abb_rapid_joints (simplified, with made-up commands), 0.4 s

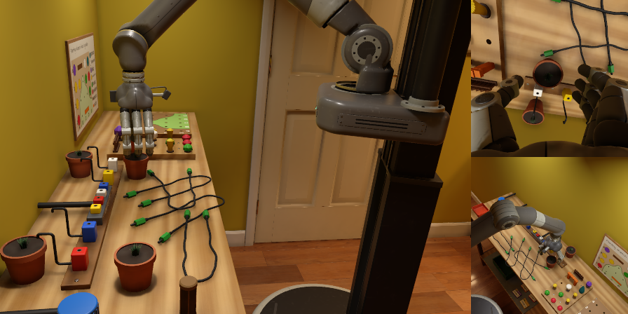R joints 6 49 19 89 -34 53 -113, 664 73 111, -1 0 -100, -50 87 0, 102, tips 0 -64 176, 30 61 178, 0 61 178, -30 61 178. Torso joints 828. Camera 190 1060 481, 17 -92 -35, -98 -20 6
MoveAbsJ [6.2,49.1,18.8,89.1,-34.1,53.3,-113.3], v10, fine, tool0;
g_MoveTo 101.6;
Set_thumb [0.0,-63.6,176.0];
Set_index [30.3,61.3,178.0];
Set_middle [0.0,61.3,178.0];
Set_ring [-30.3,61.3,178.0];
Set_torso [827.7];

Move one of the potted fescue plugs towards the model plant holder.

MoveAbsJ [6.5,49.5,18.6,88.4,-34.2,53.0,-113.6], v20, fine, tool0;
g_MoveTo 101.8;
Set_thumb [0.0,-63.6,175.4];
Set_index [30.3,61.7,178.0];
Set_middle [0.0,61.7,178.0];
Set_ring [-30.3,61.7,178.0];
